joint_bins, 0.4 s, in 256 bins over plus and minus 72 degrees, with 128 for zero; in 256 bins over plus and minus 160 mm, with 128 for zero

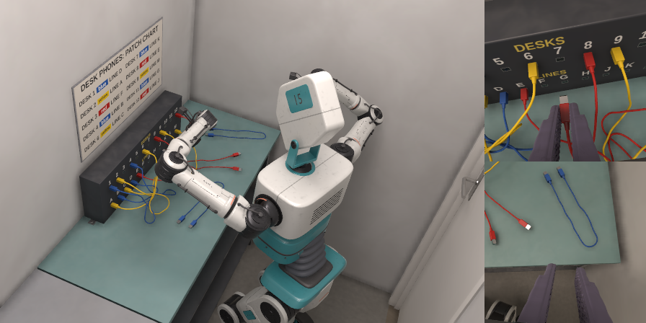R joints 88 81 -50 124 98 -101 32, 395 -347 214, 40 8 -91, 20 -98 0, 28. L joints 114 25 -104 98 76 -85 92, 579 130 154, 54 19 -82, 33 -94 0, 13. Torso joints 305. Camera -560 1135 1472, 46 -59 -66, -72 -68 12

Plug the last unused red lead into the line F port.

128 128 128 128 128 128 128 56 117 130 117 119 117 143 128 0 127
